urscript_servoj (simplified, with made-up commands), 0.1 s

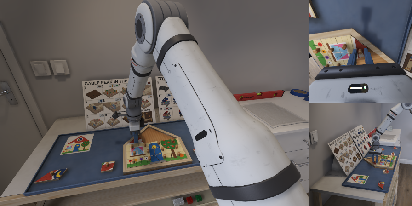R joints -17 47 97 0 36 -71, 602 162 43, 0 0 -100, 100 -3 0, 22. Torso joints 530. Camera 22 165 548, 87 -15 -47, -17 -98 -1
servoj([-0.2912, 0.8202, 1.6990, -0.0056, 0.6209, -1.2440])
rq_move(204)
set_torso([0.530])

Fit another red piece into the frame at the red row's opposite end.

servoj([-0.2767, 0.7900, 1.7050, -0.0045, 0.6450, -1.2593])
rq_move(184)
